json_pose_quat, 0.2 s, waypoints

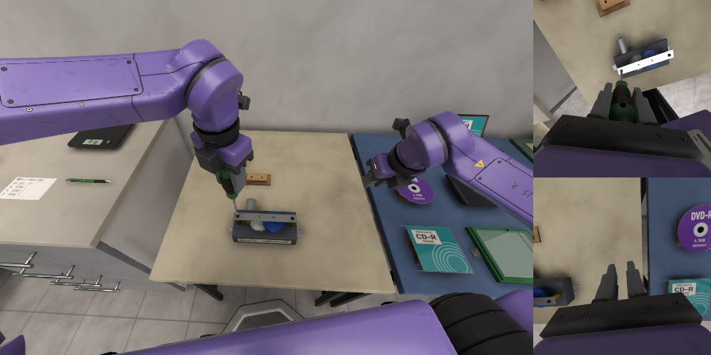R 398 -334 152, 30 -3 -95, -9 -100 0, 20. L 386 26 240, 1 -1 -100, -65 -76 0, 35. Base. Head -8 52. Camera 124 -11 575, 61 -9 -79, -15 -99 0
{"right": {"position": [0.398, -0.334, 0.152], "rotation": [0.009, 0.987, -0.044, 0.154], "gripper": 0.020}, "left": {"position": [0.386, 0.026, 0.240], "rotation": [0.002, 0.939, -0.345, 0.004], "gripper": 0.035}, "base": [0.000, 0.000, 0.000], "head": [-0.146, 0.908]}

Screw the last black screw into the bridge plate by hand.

{"left": {"position": [0.385, 0.026, 0.239], "rotation": [0.002, 0.892, -0.452, 0.004], "gripper": 0.025}}
